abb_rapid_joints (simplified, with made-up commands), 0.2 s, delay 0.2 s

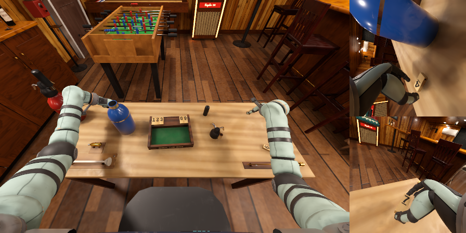R joints 25 28 13 86 32 -81 82, 578 -456 49, 35 23 -91, 55 -84 0, 30, tips 13 10 104, 13 68 106, 5 37 55. L joints 44 33 11 53 94 -98 -78, 610 367 44, 42 3 -91, -9 100 -1, 20, tips 12 -16 104, 13 -62 105, 5 -37 62. Torso joints 244. Base. Head 0 46. Camera 138 0 581, 60 0 -80, 0 -100 0
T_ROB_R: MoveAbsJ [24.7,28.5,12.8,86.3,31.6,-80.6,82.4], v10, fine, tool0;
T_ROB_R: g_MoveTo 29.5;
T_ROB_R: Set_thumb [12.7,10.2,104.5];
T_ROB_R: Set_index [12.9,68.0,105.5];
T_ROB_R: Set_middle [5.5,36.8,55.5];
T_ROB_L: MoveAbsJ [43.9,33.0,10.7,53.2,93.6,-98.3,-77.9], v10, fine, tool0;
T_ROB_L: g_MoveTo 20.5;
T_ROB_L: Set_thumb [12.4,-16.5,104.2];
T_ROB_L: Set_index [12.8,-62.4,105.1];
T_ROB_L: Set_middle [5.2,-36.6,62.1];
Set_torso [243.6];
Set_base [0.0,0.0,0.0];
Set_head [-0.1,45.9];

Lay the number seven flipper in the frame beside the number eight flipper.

T_ROB_R: MoveAbsJ [28.1,27.0,14.6,99.5,41.8,-99.5,83.9], v300, fine, tool0;
T_ROB_R: g_MoveTo 14.6;
T_ROB_R: Set_thumb [13.6,21.6,103.5];
T_ROB_R: Set_index [13.7,57.0,104.5];
T_ROB_R: Set_middle [5.5,37.8,52.7];
T_ROB_L: MoveAbsJ [43.9,33.0,10.8,53.3,93.6,-98.3,-77.8], v10, fine, tool0;
T_ROB_L: g_MoveTo 20.2;
T_ROB_L: Set_thumb [12.8,-16.5,104.3];
T_ROB_L: Set_index [12.6,-61.8,104.9];
T_ROB_L: Set_middle [5.6,-36.6,62.4];
Set_base [-0.1,0.0,0.0];
Set_head [-0.2,45.9];
